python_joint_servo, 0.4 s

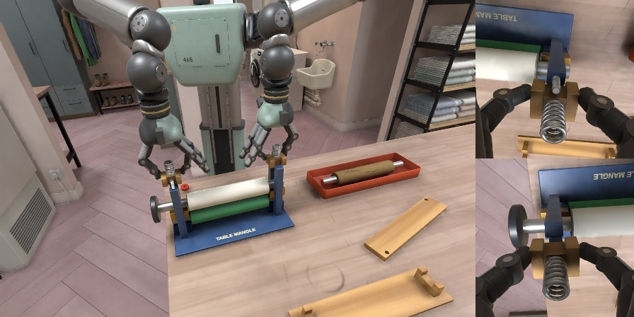R joints 113 1 -119 75 -68 29 51, 588 3 211, 0 0 -100, -39 92 0, 40, tips 0 -30 144, 23 86 142, 0 28 146, -23 86 142. L joints 122 47 -124 116 -71 14 89, 482 258 203, 1 -1 -100, -40 92 -1, 40, tips 0 30 144, 23 -84 143, 0 -28 146, -23 -84 143. Torso joints 855. Base. Camera 1071 243 544, -85 -12 -52, -11 99 -5
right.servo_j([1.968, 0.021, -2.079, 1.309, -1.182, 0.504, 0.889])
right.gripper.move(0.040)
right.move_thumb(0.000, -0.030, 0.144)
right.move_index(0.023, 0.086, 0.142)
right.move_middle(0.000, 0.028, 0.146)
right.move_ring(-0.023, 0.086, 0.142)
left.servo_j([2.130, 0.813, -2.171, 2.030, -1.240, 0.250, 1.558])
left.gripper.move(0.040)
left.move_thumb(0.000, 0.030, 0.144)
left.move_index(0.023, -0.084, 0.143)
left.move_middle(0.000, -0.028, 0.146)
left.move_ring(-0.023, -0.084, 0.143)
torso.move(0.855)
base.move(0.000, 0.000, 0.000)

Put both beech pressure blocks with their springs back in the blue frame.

right.servo_j([1.959, 0.019, -2.081, 1.306, -1.178, 0.497, 0.890])
right.gripper.move(0.025)
right.move_thumb(0.000, -0.001, 0.133)
right.move_middle(0.000, -0.013, 0.126)
left.servo_j([2.124, 0.812, -2.172, 2.030, -1.236, 0.244, 1.559])
left.gripper.move(0.025)
left.move_thumb(0.000, 0.002, 0.133)
left.move_index(0.023, -0.089, 0.140)
left.move_middle(0.000, 0.013, 0.126)
left.move_ring(-0.023, -0.089, 0.140)
